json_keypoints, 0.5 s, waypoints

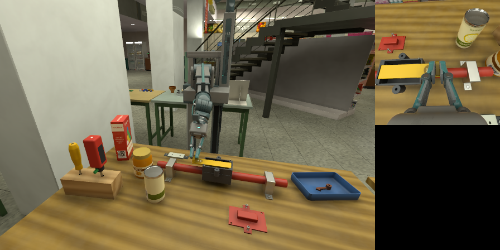R 886 120 107, 78 0 -63, 0 -100 0, 9. Base. Camera 1471 239 485, -89 -23 -39, -24 97 0
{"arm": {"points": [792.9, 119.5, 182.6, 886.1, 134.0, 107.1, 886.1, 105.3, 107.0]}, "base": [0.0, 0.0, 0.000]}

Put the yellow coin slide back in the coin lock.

{"arm": {"points": [792.7, 119.5, 182.1, 885.8, 143.0, 106.3, 885.8, 96.0, 106.3]}}
